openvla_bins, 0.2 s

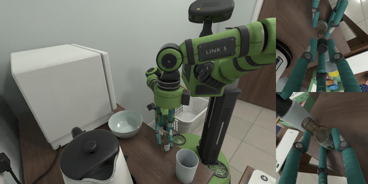R 109 187 519, -6 72 -69, -98 9 18, 42. L 97 110 468, 6 88 48, 78 -34 52, 22. Camera 1272, -6 -88 -48

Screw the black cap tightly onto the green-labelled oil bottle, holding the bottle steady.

128 128 128 128 128 128 80 128 128 128 128 128 128 3
